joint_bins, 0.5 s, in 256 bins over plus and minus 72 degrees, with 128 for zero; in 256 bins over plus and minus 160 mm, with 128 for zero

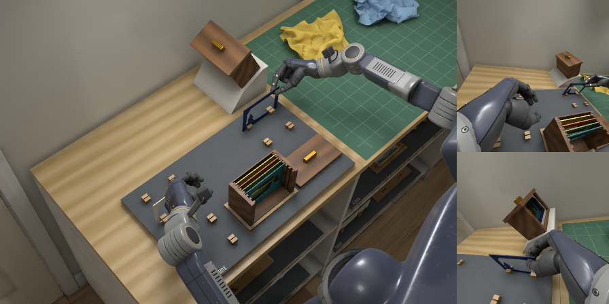R joints 45 59 -71 41 119 -46 -16, 677 -251 908, 9 79 -60, 100 -9 3, 0, tips 15 40 124, 23 51 125, 9 51 125, -10 40 62, -21 40 56. L joints 62 31 -61 96 67 -59 21, 538 147 971, 6 -78 -62, -100 -5 -4, 20, tips 15 -30 124, 24 -64 125, 6 -64 125, -10 -39 64, -22 -40 59. Torso joints 610. Base. Camera 2 566 2047, 43 -40 -81, -68 -74 1

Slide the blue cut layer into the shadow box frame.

128 128 128 128 128 128 128 0 128 128 128 128 128 128 128 128 128 128 129 125 128 128 126 117 148 143 88 155 126 102 51 128 128 128 128 128 128 128 128 128 128 128 129 129 129 128 128 128 128 128
